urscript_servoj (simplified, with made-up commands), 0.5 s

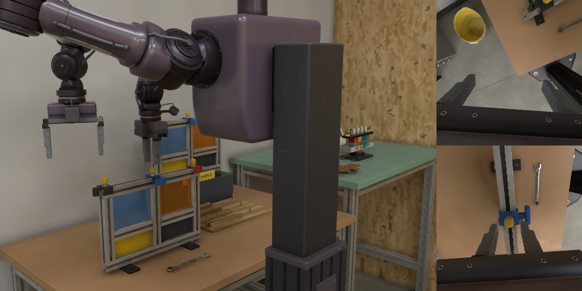R joints 105 10 -112 93 -69 14 82, 459 2 1033, -1 0 -100, -100 0 1, 36. L joints 148 68 -141 130 -81 17 -66, 363 306 1115, 0 0 -100, -50 -87 0, 110. Torso joints 838. Base. Camera -686 857 1344, 70 -69 -19, -71 -71 -1
right: servoj([1.8307, 0.1691, -1.9615, 1.6151, -1.2129, 0.2473, 1.4369])
right: rq_move(171)
left: servoj([2.5766, 1.1911, -2.4691, 2.2628, -1.4199, 0.2885, -1.1593])
left: rq_move(0)
set_torso([0.838])
set_base([0.000, 0.000, 0.0000])

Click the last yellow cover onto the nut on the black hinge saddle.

right: servoj([1.7974, 0.1624, -1.9786, 1.6010, -1.1927, 0.2190, 1.4316])
left: servoj([2.5757, 1.1898, -2.4688, 2.2621, -1.4192, 0.2889, -1.1594])
set_base([0.000, 0.000, 0.0002])
